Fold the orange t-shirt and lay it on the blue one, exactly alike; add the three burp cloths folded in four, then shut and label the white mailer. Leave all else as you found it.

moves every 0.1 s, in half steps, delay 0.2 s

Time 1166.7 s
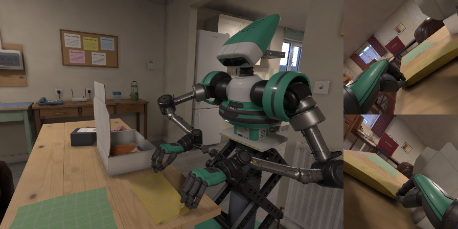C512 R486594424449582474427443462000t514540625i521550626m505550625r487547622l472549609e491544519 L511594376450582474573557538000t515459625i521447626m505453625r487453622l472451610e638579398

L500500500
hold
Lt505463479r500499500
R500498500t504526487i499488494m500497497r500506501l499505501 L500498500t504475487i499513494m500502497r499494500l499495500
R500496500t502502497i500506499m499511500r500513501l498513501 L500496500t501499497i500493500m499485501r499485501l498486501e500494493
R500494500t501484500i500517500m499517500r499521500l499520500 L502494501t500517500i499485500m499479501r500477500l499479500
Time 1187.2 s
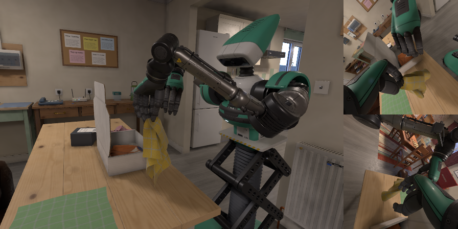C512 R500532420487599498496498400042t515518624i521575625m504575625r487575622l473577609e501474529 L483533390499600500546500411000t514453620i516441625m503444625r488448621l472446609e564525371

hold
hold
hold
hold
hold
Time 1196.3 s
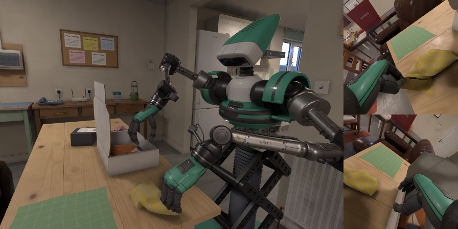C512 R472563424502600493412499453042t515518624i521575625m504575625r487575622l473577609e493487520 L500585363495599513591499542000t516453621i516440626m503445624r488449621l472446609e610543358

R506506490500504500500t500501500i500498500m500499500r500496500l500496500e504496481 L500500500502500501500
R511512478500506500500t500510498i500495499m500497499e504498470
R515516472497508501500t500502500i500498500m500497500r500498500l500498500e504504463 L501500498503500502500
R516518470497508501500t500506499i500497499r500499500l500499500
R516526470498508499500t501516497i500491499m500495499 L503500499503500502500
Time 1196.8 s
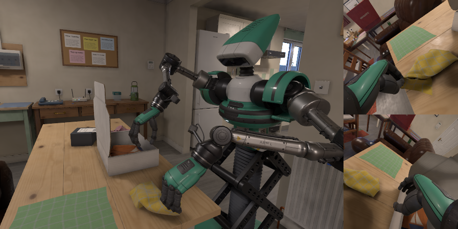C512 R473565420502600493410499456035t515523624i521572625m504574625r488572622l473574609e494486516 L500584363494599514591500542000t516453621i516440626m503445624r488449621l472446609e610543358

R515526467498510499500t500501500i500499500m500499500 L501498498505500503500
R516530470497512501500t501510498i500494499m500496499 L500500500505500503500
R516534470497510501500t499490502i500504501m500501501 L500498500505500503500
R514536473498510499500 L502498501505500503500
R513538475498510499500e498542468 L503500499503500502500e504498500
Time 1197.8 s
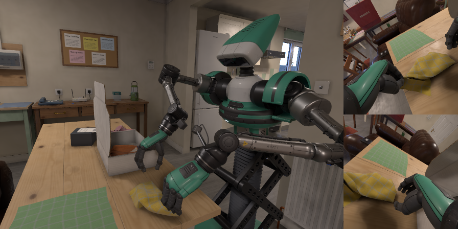C512 R481584405501599490404498472033t515523624i521571625m504571626r488572622l473574609e493502497 L500585363489597522591500542000t515452621i516440626m503445624r488449621l472446609e613542358

R502538497
R501534498
R502528501
R500516500
hold
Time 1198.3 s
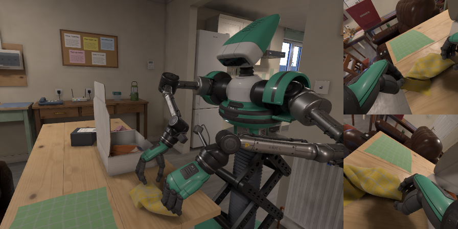C512 R481595404501599490404498473033t515523624i521571625m504571626r488572622l473574609e493512494 L500585363488596524591501542000t515452621i516440626m503445624r488449621l472446609e614542358

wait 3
R500502500
R500504500
R502506501
R502506501
R501506498
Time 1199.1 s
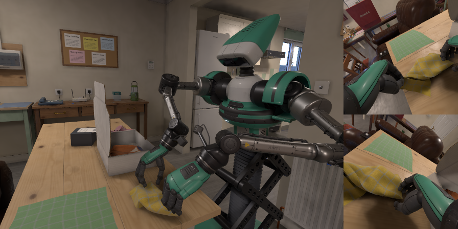C512 R481596404501599490404498473033t515523624i521571625m504571626r488572622l473574609e493514493 L500585363488596524591501542000t515452621i516440626m503445624r488449621l472446609e614542358

R501506498
R500508500
hold
R502506501
Rm500502501
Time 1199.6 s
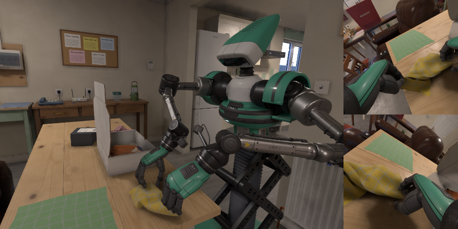C512 R481597404501599490404498473032t515523624i521571625m504570625r488572622l473574609e493515493 L500584363488596524591501542000t515452621i516440626m503445624r488449621l472446609e614542358

hold
hold
Rm500502501
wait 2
Rt500504500i500496500m500497501r500496500l500495500
Ri500495500m500496501r500495500
R500506500i500495500r500495500l500495500
Rt500504500i500495500m500496500r500495500l500495500
Ri500495500m500496500r500495500l500495500
Rt500503500i500495500m500496501r500495500l500495500
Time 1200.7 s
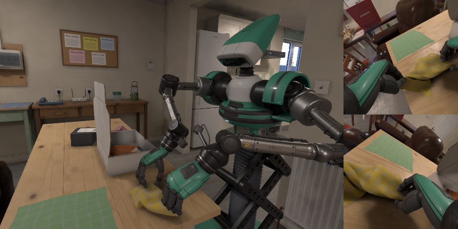C512 R481597403500599490404498473024t515527624i521566625m504566625r488567622l473569609e493515493 L500585363488596524591501542000t515452621i516440626m503445624r488449621l472446609e614542358

Rt500504500i500495500m500497501r500495500l500495500
Rt500504500i500495500m500497501r500495500l500495500
Rt500504500i500494500m500496501r500495500l500495500
Rt500504500i500494500r500495500l500495500
Rt500504500i500494500m500496501r500495500l500495500
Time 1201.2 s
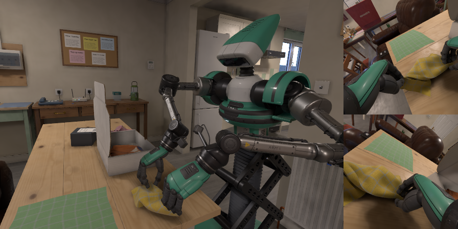C512 R481597403501599490404498473013t515531624i521559626m504560625r488559622l473561609e494515493 L500584363488596524591501542000t515452621i516440626m503445624r488449621l472446609e614542358

Rt500505500i500493499m500496500r500495500l500495500
Rt500505500i500493499m500496501r500495500l500495500
Rt500505500i500493499m500496501r500495500l500495500
Rt500506500m500497501r500495500l500495500
R502508501t500507500m500496501
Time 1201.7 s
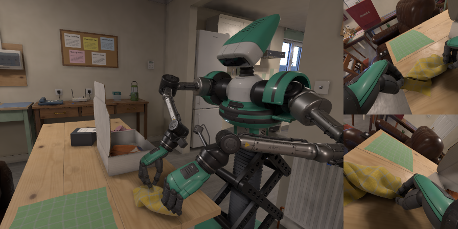C512 R481597403501599490404498473001t515536625i521551626m504553625r487552622l473553609e493515493 L500584363488596524591501542000t515452621i516440626m503445624r488449621l472446609e614542358

Rt500502499m500496500
R502508501t501508498i499498499m500499500
R502508501t503523491i498490496m500496497
R502506501t505537483i497483492m500493496
Rt506542478i497479490m501491495
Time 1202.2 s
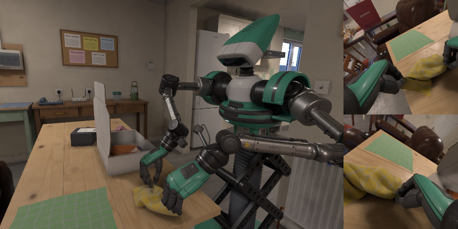C512 R481597403501599490404498473000t514536625i522550625m504549625r487547622l473549609e494515493 L500584363488596524591501542000t515452621i516440626m503445624r488449621l472446609e614542358

hold
hold
hold
R500506500
hold
hold
R498506499
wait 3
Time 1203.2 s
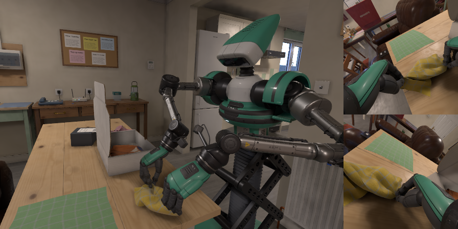C512 R481597403501599490404498473000t515540625i522550626m506550625r487547622l473549609e494515493 L500584363488596524591501542000t515452621i516440626m503445624r488449621l472446609e614542358

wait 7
R500498500
R499488502500496500500 L500498500
R497478501 L499496502498500499500
R499474502498496499500m499490495 L499492502497498498500
R499472502498494499500 L499492502497500498500
R496470502500494500500 L497492501497500498500
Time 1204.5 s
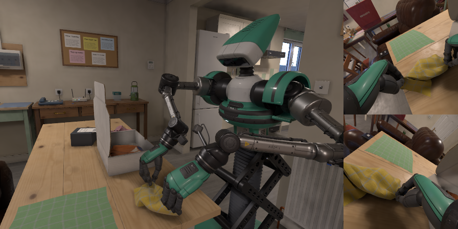C512 R481594403501599490404498471000t515541625i522550626m506550625r487547622l473549609e493514494 L500584363489597524591500542000t515452621i516440626m503445624r488449621l472446609e613542358

R496470502500494500500 L498490499497500498500
R496468502500494500500e497478512 L498486499497500498500
R495466501499494502500e499476509 L496482500496498500500
R492464502499494502500 L496478500495498501500
R490466501499494502500 L494476499
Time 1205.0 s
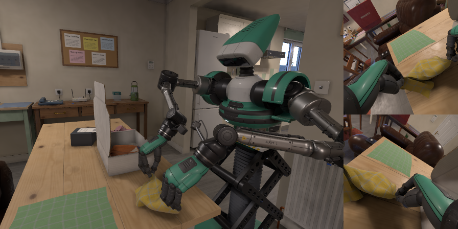C512 R480587404502599489406498466000t515540625i522550626m506550625r487547622l473549609e492509498 L500582363490597521591500542000t515452621i516440626m503445624r488449621l472446609e612542358

R487466499499494502500 L492472498496500502500
R487466499499494502500 L492472498495498501500
R484466500499494502500 L492472498495498501500
R484466500498496503500 L490472497495498501500
R485468498500496504500 L490474494493498503500
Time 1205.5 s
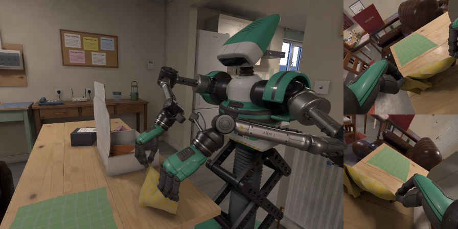C512 R477577404500599489408496460000t515540625i522550626m506550625r487547622l473549609e491505501 L498574362489598516590504543000t516453621i516440626m503445624r488449621l472446609e610540357

R486470496499496506500e502482504 L490476494495498504500
R483472497499496506500 L490478494495498504500
R485474498499496506500 L487480494493498503500
R484474495497498505500 L484480495493498503500
R484478495498498503500 L485480493495496504500
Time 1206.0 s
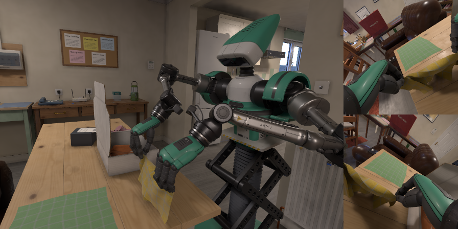C512 R472569403496599488410491456000t514540625i522550626m506550625r487547622l473549609e491501503 L495568360485598510589509545000t516453621i516440626m503445624r488449621l472446609e607540357

R486480496500498504500 L488482493496496502500
R486482496500498504500 L488484493496498502500
R489484495498498503500 L489486495496500502500
R492490498
R497496501499498502500 L498498499
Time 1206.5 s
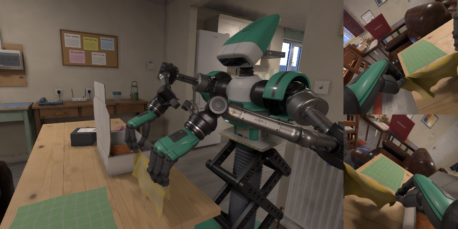C512 R468563402493599486412487455000t514540625i522550626m506550625r487547622l473549609e492499504 L491563358482598506588513546000t516453621i516440626m503445624r488449621l472446609e603540357

hold
hold
hold
hold
hold
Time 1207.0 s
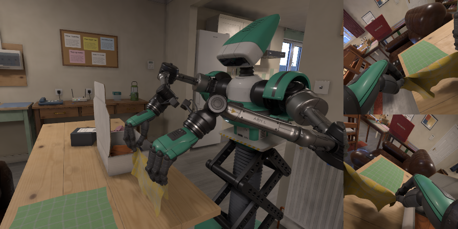C512 R467562402492599486412486454000t514540625i522550626m506550625r487547622l473549609e491499504 L490562358482598506588513546000t516453621i516440626m503445624r488449621l472446609e603540358

hold
hold
hold
hold
hold
